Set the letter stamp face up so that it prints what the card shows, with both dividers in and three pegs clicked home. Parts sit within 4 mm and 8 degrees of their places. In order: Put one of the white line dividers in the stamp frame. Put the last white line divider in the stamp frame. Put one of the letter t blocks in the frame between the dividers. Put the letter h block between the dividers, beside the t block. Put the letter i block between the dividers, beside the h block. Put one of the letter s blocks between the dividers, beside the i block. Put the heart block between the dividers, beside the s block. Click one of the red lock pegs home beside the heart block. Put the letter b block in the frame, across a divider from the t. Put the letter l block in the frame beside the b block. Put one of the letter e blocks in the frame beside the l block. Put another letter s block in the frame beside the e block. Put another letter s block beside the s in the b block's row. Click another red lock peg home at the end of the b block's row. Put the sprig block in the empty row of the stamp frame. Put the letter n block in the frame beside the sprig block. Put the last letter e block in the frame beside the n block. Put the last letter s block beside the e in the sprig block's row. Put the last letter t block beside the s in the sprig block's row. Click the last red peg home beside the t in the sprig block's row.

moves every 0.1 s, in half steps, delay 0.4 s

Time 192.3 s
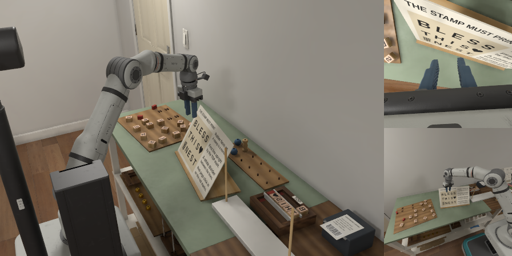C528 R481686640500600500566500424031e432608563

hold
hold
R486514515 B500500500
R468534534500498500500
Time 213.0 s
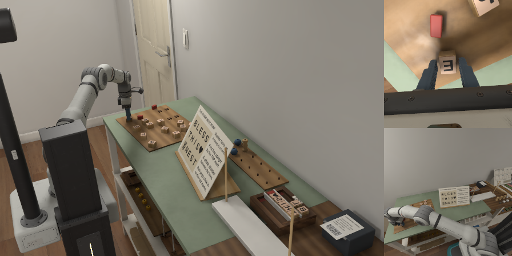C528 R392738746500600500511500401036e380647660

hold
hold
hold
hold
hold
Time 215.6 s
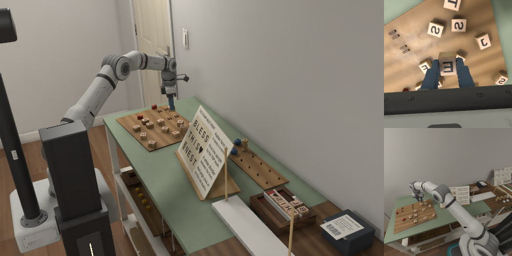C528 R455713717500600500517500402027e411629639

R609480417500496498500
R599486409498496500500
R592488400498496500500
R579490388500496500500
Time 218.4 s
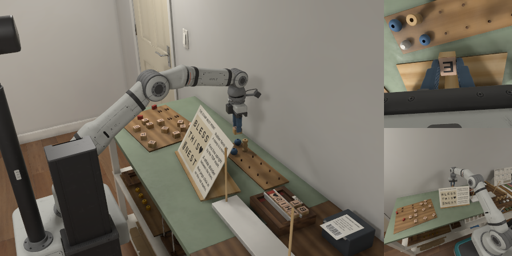C528 R532701627500600500526500403027e452627582

B460501498
B467501500
B476501501
B484501502
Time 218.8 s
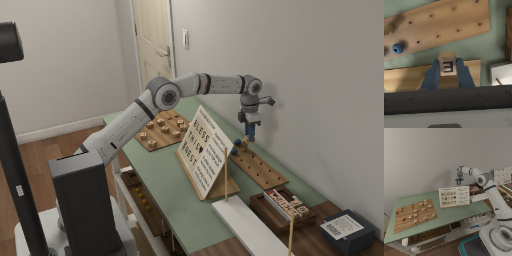C528 R542701606500600500525500403027e462627562

hold
hold
hold
R511510480500498500500 B500500500
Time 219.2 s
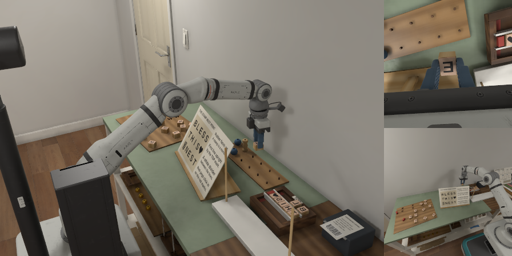C528 R548701595500600501524501403027e469627549

R526522451500496500500
R541538422500492500500
R552548403500490500500
R558552392500490500500
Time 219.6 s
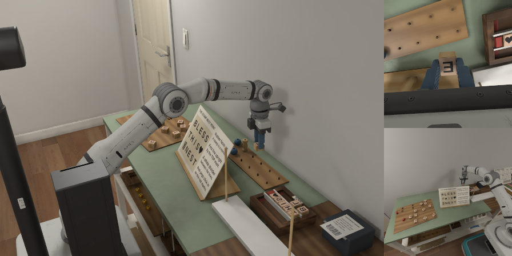C528 R549701594500600500524500403027e470627547

R559552388500490500500
R557550390498488498500
R554546395498488498500
R544540415500492498500
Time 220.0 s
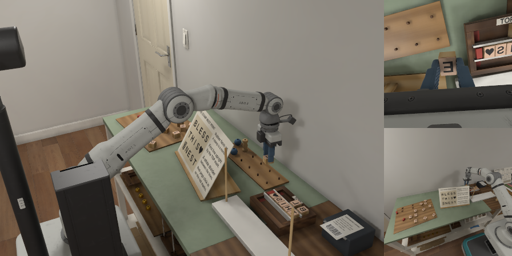C528 R557709577500600501530501405027e474629541

R532534439500494498500
R517530469
R504528489
R500518500
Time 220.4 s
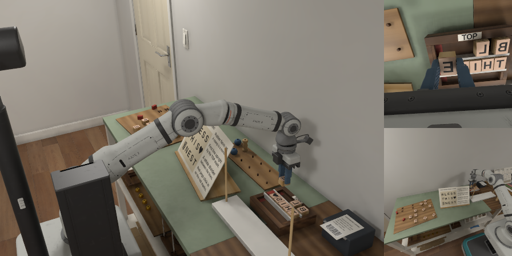C528 R567718558500600500537500407027e482636531

hold
hold
hold
R498502500
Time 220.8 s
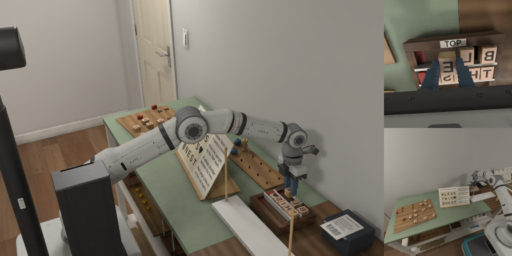C528 R572726550501600500539500408027e485640527

R498506500
R496510503
R496510503500500502500
R496510503
R498510502
R496512501
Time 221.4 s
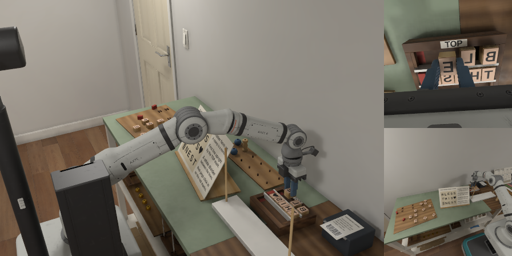C528 R572726550501600500539500408027e485641527

R496512499
R498510498
R500510498
R500512498
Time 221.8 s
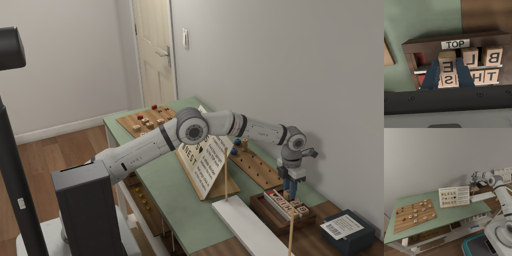C528 R571728550500600500539500408027e485642528

R501510496
R503508493
R503508491
R504506491
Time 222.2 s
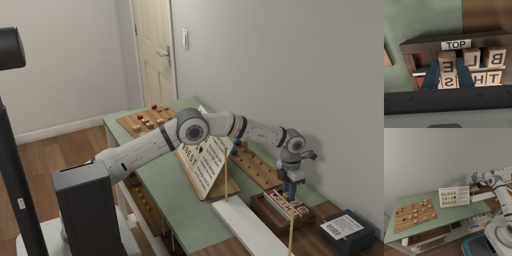C528 R571731550500600500539500408027e486642528

R504504491
R503502491
hold
hold
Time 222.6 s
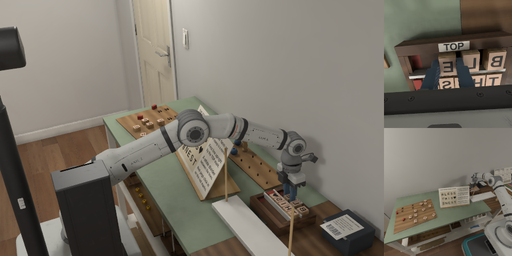C528 R571733549500600500539500408027e486643527

R500500500500500500510
R500500500500500500504
hold
hold
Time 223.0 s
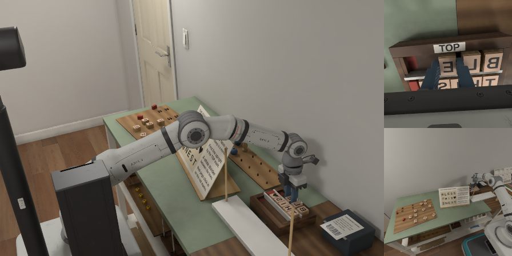C528 R572734548500600500539500408027e487644526

hold
R500484500
R500462500
R492438510500494500500
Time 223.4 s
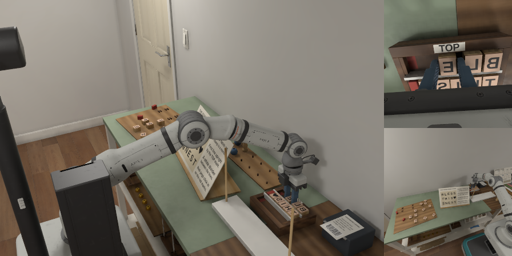C528 R572734548500600500539500408031e487644526

R476426527500486500500
R455418553500474500500
R436412572500462500500
R426410584498456500500
R422416587498456500500
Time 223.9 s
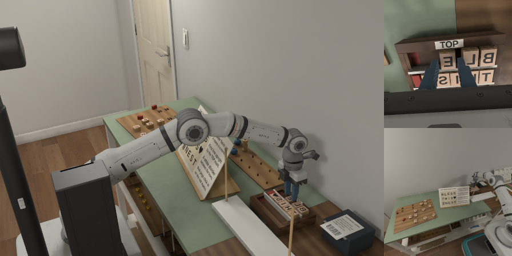C528 R571727548500600500540500408031e485640526

R425420589500456502500
R424418587500454502500
R422416587500454500500
R418418586500456500500
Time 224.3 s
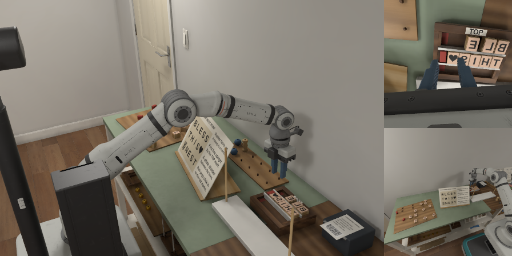C528 R560710561501600500560500420031e475625532

R414424585500456502500
R411434583500456502500
R405448582500454500500
R399462581500454500500
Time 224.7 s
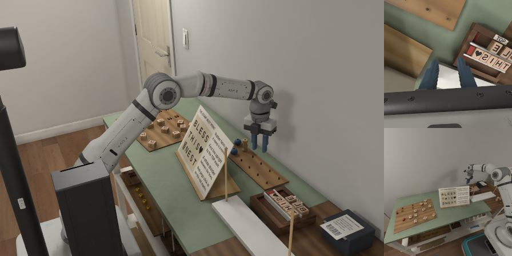C528 R544693579501600500582500443031e463614538

R396478580500456502500
R396494578498456502500
R394512578498456500500
R393522580500454500500
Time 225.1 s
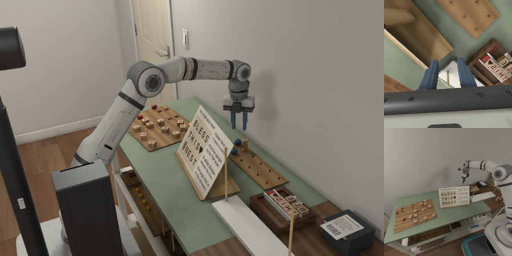C528 R526680596501600500596500472031e451606543

R394536580500454502500
R396546580500456502500
R398556579500456502500
R399562581500456500500
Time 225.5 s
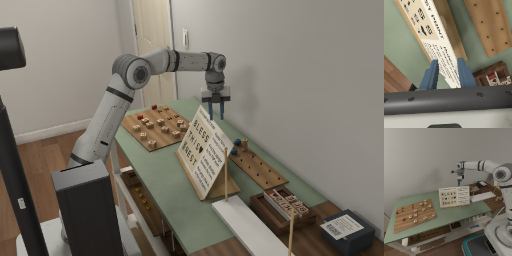C528 R505678612500600500600500503031e440601548

R403566580502454500500
R403570582502454500500
R405570580500456502500
R405568582500456502500
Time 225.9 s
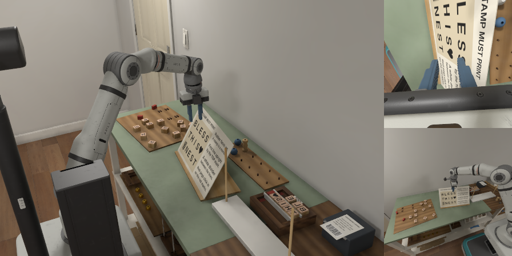C528 R484687628500600499594500534031e432602556

R405562582500456502500
R403558582502454500500
R403558582502454500500
R405564582500456500500
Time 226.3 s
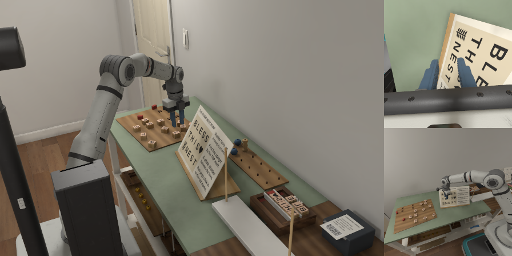C528 R464701644500600500579500562031e426608567

R419564569500462500500
R439562554502470502500
R465550531502482502500
R486538513
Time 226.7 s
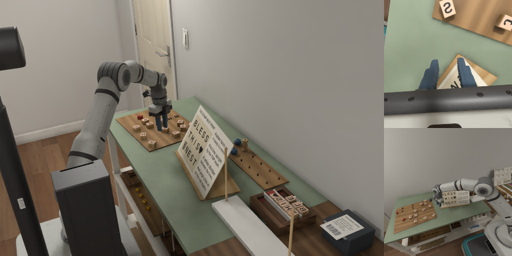C528 R445713661500600500555500583031e419618580

R498522502
hold
R502502498
hold
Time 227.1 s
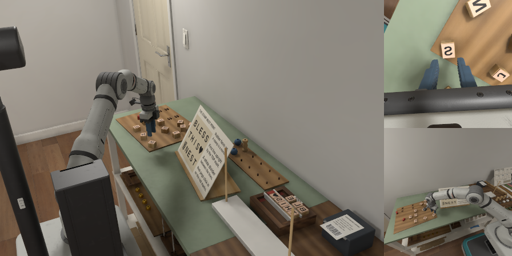C528 R432725672500600500536500593031e414629589

R500500500
R500502500500500500505
R500516500
R498530498500502500500
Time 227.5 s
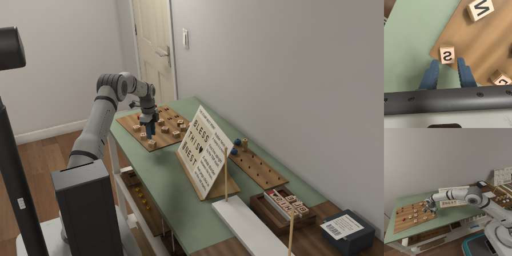C528 R431728673500600500535500593031e414631590

R498538498
R500536500
R500532500
R500524500
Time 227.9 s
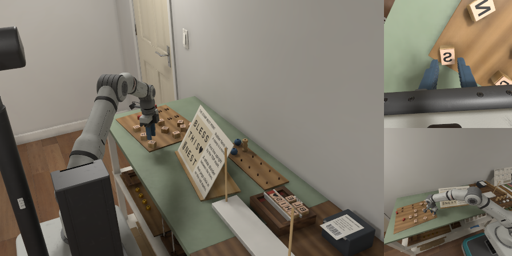C528 R431731673500600500536500593036e414631590

R500512500
hold
hold
hold
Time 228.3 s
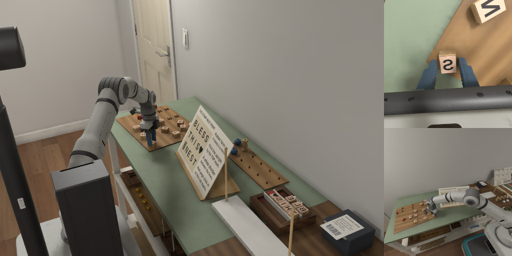C528 R431738673500600500536500593036e415635592

R500500500500500500464
hold
hold
hold
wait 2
